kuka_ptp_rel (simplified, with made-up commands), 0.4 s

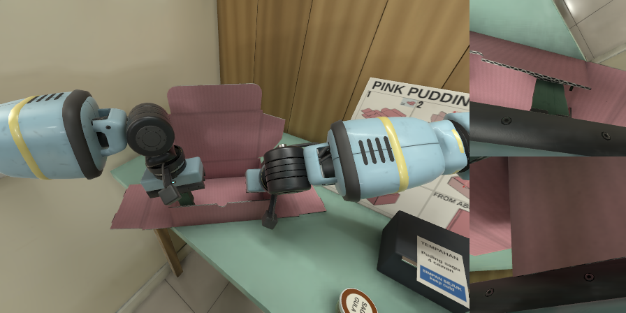R joints 138 24 -115 108 58 -64 93, 595 -78 21, 60 4 -80, -6 100 1, 3. L joints 134 33 -101 103 101 -74 72, 510 100 41, 0 -17 -98, -7 98 -17, 0. Torso joints 314. Base. Head 0 38. Camera 229 0 407, 79 0 -61, 0 -100 0

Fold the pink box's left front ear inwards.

R: PTP_REL {A1 -0.26, A2 -0.12, A3 -0.08, A4 -0.13, A5 -0.16, A6 0.07, A7 0.08}
R: GRIP(0.0)
L: PTP_REL {A1 0.38, A2 0.63, A3 0.17, A4 -4.15, A5 1.63, A6 -1.38, A7 -4.81}
L: GRIP(0.2)
SET_torso({t1 1.7})
